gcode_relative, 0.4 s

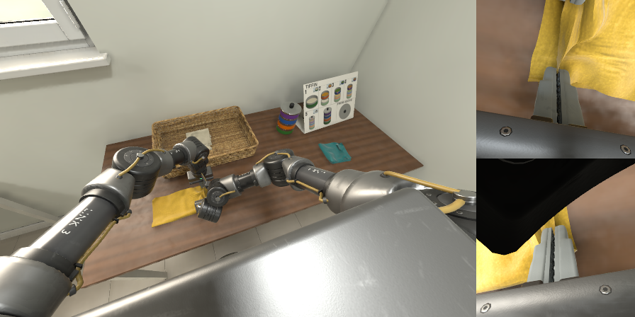R 460 15 26, 58 3 -82, 1 -100 -4, 2. L 544 23 24, 0 5 -100, 0 100 5, 2. Base. Camera 120 -23 783, 56 -19 -81, -32 -95 0

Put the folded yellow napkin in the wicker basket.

T1 G91 G1 X-0.3 Y1.0 Z-4.8 A-0.9 B0.3 C-0.1 S0.3
T2 G91 G1 X0.2 Y5.6 Z-4.5 A-0.4 B-0.1 C0.0 S0.0
